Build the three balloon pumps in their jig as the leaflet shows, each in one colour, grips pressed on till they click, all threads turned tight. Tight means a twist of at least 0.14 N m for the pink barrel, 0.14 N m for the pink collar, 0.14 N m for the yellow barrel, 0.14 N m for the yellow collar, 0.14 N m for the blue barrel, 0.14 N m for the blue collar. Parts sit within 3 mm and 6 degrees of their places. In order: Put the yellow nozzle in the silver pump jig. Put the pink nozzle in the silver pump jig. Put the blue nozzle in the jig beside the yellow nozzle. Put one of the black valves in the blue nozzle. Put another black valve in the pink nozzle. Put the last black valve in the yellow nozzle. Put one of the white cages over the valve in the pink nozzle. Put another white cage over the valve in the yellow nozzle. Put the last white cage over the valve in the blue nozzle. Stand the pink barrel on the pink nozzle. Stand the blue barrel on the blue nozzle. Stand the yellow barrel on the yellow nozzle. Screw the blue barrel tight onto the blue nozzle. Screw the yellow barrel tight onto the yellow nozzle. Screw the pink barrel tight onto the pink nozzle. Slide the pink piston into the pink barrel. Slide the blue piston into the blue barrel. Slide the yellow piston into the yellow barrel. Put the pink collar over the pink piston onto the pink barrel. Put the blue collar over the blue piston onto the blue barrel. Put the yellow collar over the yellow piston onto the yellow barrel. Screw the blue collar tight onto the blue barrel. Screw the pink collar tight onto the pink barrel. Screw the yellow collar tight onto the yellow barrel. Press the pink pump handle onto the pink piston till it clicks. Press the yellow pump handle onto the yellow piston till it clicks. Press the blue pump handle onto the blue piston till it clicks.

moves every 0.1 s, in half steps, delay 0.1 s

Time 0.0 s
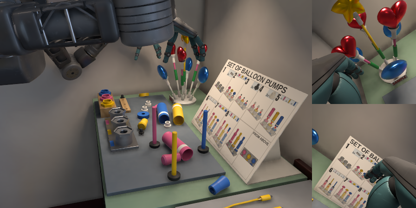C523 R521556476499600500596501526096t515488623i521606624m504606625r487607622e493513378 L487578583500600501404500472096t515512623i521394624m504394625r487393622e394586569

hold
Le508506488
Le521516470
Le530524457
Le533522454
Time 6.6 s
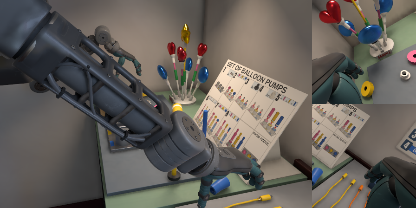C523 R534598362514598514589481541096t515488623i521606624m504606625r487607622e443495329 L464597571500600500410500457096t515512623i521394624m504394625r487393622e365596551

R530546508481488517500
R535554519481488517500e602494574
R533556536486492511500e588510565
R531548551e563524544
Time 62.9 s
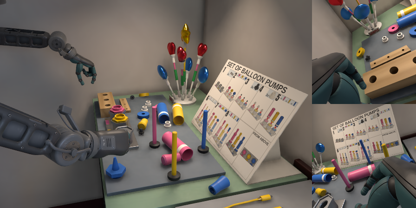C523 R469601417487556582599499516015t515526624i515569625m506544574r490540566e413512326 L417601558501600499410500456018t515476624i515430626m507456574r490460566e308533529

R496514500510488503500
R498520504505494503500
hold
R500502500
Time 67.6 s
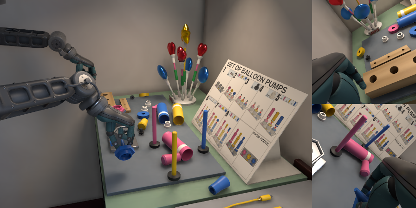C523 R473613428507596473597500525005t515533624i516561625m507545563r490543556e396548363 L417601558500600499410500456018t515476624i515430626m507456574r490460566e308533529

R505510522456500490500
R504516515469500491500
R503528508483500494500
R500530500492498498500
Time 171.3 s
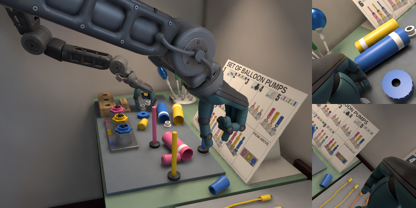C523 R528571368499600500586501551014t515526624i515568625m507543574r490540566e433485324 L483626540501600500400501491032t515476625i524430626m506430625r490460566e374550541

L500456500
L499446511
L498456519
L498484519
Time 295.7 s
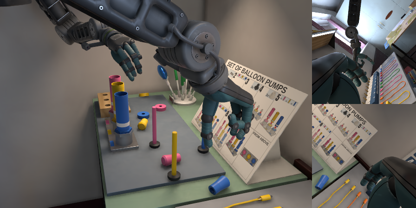C523 R531571369501600498587500550059t515510624i524584625m506584625r490540566e441477324 L480562448550583474463548580056t515489625i523418626m506417625r490460566e393547550

L483526590510432503500
L489522610506434510500
L497514625504436515500
L504510633502440519500
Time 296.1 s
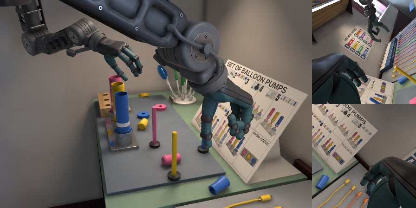C523 R531571369501600498587500550059t515510624i524584625m506584625r490540566e441477324 L477566464554584498434543562056t515489625i523418626m506417625r490460566e371552541

L505506636498442521500
L505506627495448520500
L503506604495458515500
L503506571497470512500
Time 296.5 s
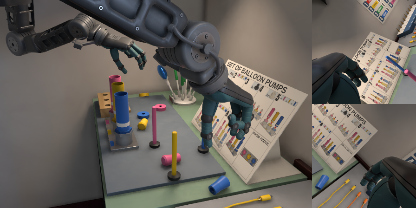C523 R531571369501600498587500550059t515510624i524584625m506584625r490540566e441477324 L477567491539591515411534530056t515489625i523418626m506417625r490460566e360551536

L501502534499484506500
hold
hold
hold
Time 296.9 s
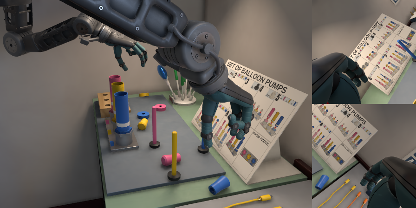C523 R531571369501600498587500550059t515510624i524584625m506584625r490540566e441477324 L477568500532593518406530517056t515489625i523418626m506417625r490460566e359551534

L503502526498490504500
L503504557496476507500
L504504597492462512500
L503504622487450514500
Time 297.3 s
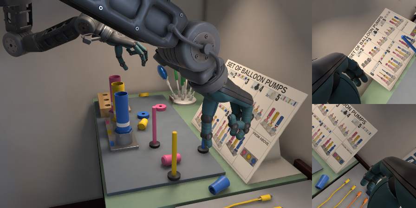C523 R531571369501600498587500550059t515510624i524584625m506584625r490540566e441477324 L477568506529594520404527510056t515489625i523418626m506417625r490460566e359551533

L505504636484446514500
L504506638484444514500e531506495
L505506640483444512500e540506515
L503506640484444510500e543502530
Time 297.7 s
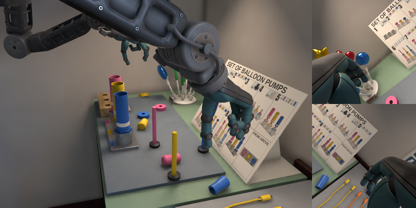C523 R531571369501600498587500550059t515510624i524584625m506584625r490540566e441477324 L477569532513598517405517473056t515489625i523418626m506417625r490460566e362552531

L501504634483448507500e544502524
L502504623483452507500e546502511
L502506606485458504500e544504506
L502504588488464503500
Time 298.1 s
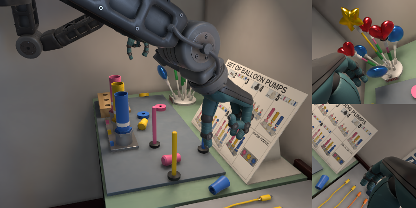C523 R531571369501600498587500550059t515510624i524584625m506584625r490540566e441477324 L477570559502600508421506439056t515489625i523418626m506417625r490460566e371553535

L500502569492472503500
L500502551495480502500e519496520
L500502527e506494521
L499500511500496500500e498496513
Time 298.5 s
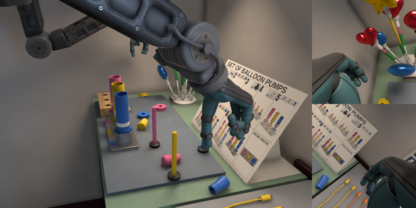C523 R531571369501600498587500550059t515510624i524584625m506584625r490540566e441477324 L477571573500600500436500423056t515489625i523418626m506417625r490460566e377553537

hold
hold
hold
R490500515500488500500t500499500i500501500m500501500
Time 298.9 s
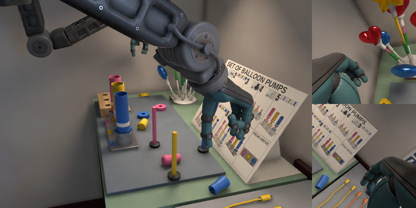C523 R531571369501600498587500550059t515510624i524584625m506584625r490540566e441477324 L477571575500600500437500422056t515489625i523418626m506417625r490460566e377552539

R481500531500476500500
R470502552500462500500
R461502566500450500500
R455502578500440500500
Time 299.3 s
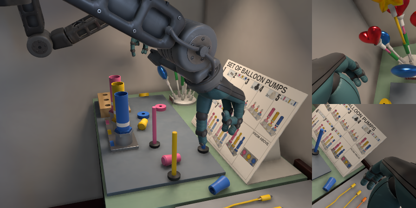C523 R528571375501600498578501562060t515509624i524584625m506585625r490540566e441477324 L477571575500600500437500422056t515489625i523418626m506417625r490460566e377552539

R450500585500436500500
R449502586500434500500
R448502588500434500500
R449502586500432500500
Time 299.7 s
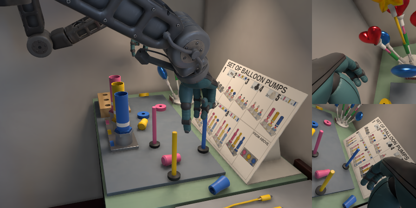C523 R517571393502600498539501592060t515509624i524585625m506585625r490540566e446481326 L477571575500600500437500422056t515489625i523418626m506417625r490460566e377552539

R449502586500432500500
R449502586500434500500
R448502588500434500500
R449502586500434500500e555532542
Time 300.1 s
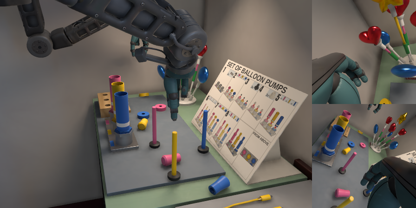C523 R508572409502600499499501600061t515509624i524585625m506585625r490540566e452486330 L477571575500600500437500422056t515489625i523418626m506417625r490460566e377552539

R449502586499434502500
R451500587500434500500
R448502588500434500500
R448502588498434499500
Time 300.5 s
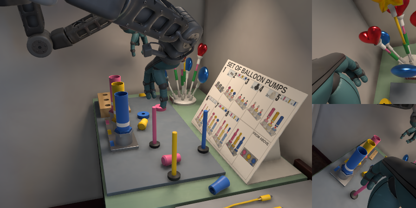C523 R498572427502600500453501588061t515509624i524585625m506585625r490540566e463493339 L477571575500600500437500422056t515489625i523418626m506417625r490460566e377552539

R449502586498434499500e564532584
R451502587500434500500e562528592
R451502587500434500500
R448502588500434500500
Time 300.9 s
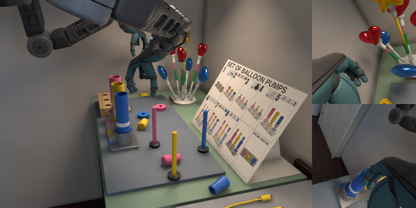C523 R486573447502600501415501553061t515509624i524585625m506585625r490540566e478502361 L477571575500600500437500422056t515489625i523418626m506417625r490460566e377553539

R448502588498434499500
R448500588498434499500
R448500588500434500500e530510630
R451502583500438500500
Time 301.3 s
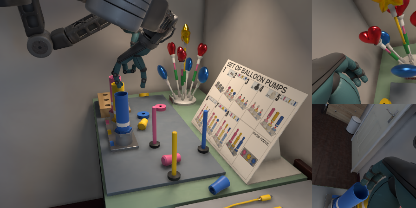C523 R477573463502600501401501514061t515509624i524585625m506585625r490540566e485506379 L477571575500600500437500422056t515489625i523418626m506417625r490460566e377553539

R456502576500442500500
R461502566500450500500
R467502555500458500500
R477508538499470497500
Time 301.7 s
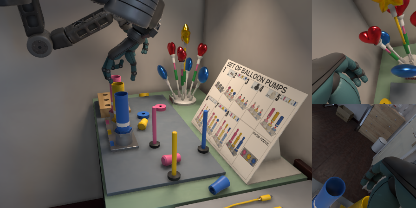C523 R468574479500600502404501473061t515509624i524585625m506585625r490540566e487507403 L477571575500600500437500422056t515489625i523418626m506417625r490460566e377552539

R485514526501482498500
R492512512500492500500
hold
R500500500
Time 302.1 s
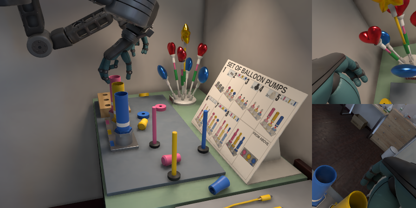C523 R464576485500600502409501459061t515509624i524585625m506585625r490540566e485508413 L477571575500600500437500422056t515489625i523418626m506417625r490460566e377552539

hold
hold
R500512500t500504500i500498500m500498500
R498524499498500499500t501514499i500493500m500493499r500501498
R497530501t500507500i500497500m500497500r500501500
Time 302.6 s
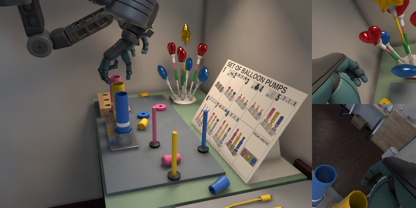C523 R464577485500600502409501459057t515511624i524583625m506583625r490540566e485509413 L477571575500600500437500422056t515489625i523418626m506417625r490460566e377552539

R497526501497500501500t500497500i500501500m500501500r500500501
R500522500497500501500
R500518500
R499510502
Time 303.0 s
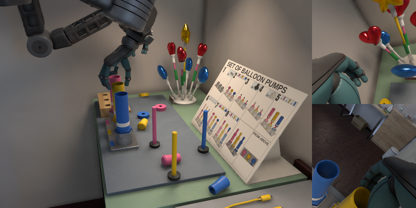C523 R464582485500600500409500459054t515513624i524582625m506582625r490540566e484511415 L477571575500600500437500422056t515489625i523418626m506417625r490460566e377552539

hold
R500500500
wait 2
Rt500505500i500495500m500495500
hold
